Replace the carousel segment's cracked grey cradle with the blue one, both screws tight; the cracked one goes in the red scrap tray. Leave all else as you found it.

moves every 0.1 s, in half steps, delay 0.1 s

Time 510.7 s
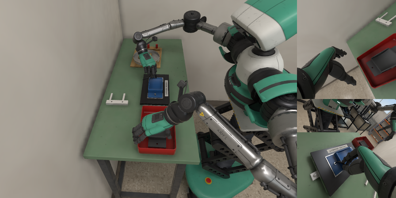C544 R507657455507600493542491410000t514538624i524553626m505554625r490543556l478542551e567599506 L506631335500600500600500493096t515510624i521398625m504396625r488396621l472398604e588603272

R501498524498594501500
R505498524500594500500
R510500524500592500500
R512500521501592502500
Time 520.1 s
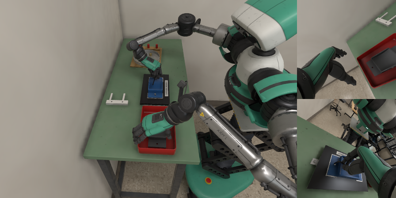C544 R512656452509600499594491468000t514538624i523552626m505554625r490543556l478542551e555598492 L507631335500600500600500493096t515510624i521398625m504396625r488396621l472398604e588603272

hold
hold
hold
hold
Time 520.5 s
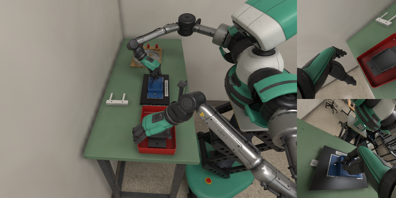C544 R511656452509600499593491464000t514538624i523552626m505554625r490543556l478542551e555599493 L507631335500600500600500493096t515510624i521398625m504396625r488396621l472398604e588603272

hold
R503498501
R502496499
R500492500
R500490500
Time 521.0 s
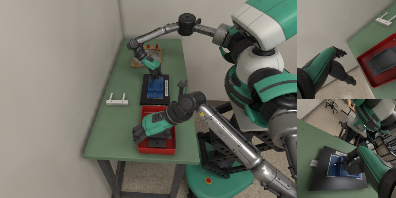C544 R512656452509600499593491464000t514538624i523552626m505554625r490543556l478542551e556599493 L507631335500600500600500493096t515510624i521398625m504396625r488396621l472398604e588603272

R501488502
R504484503500498500500
R507482505500494500500
R512488507500490500500
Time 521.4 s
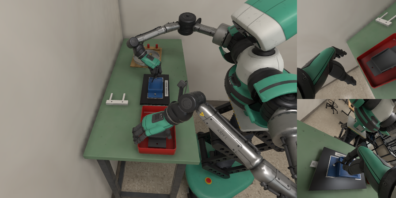C544 R512653452509600499593491465000t514538624i523552626m505554625r490543556l478542551e556598493 L507631335500600500600500493096t515510624i521398625m504396625r488396621l472398604e588603272

R515492508500488500500
R512496507500488500500
R508498507499492498500
hold
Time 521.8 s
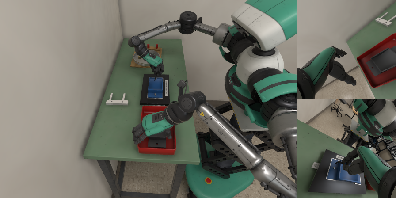C544 R515652454509600499596491473000t514538624i523552626m505554625r490543556l478542551e557597495 L507631335500600500600500493096t515510624i521398625m504396625r488396621l472398604e588603272

hold
hold
R502500499
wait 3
R490510494499498498500
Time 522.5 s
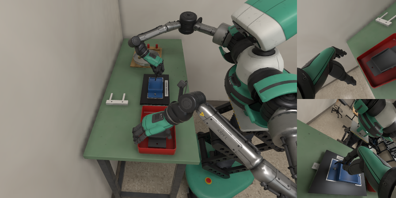C544 R515652454510599499596490473000t514538624i523552626m505554625r490543556l478542551e557597495 L507631335500600500600500493096t515510624i521398625m504396625r488396621l472398604e588603272

R482518486496498497500e481506474
R483516488496498497500
R490508494
R497504499499500498500
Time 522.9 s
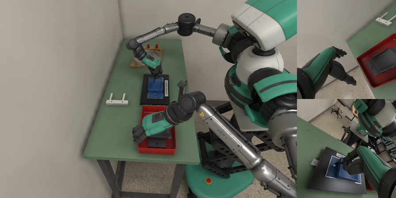C544 R512655452512599498596488475000t514538624i523552626m505554625r490543556l478542551e554598491 L507631335500600500600500493096t515510624i521398625m504396625r488396621l472398604e588603272

hold
hold
hold
hold
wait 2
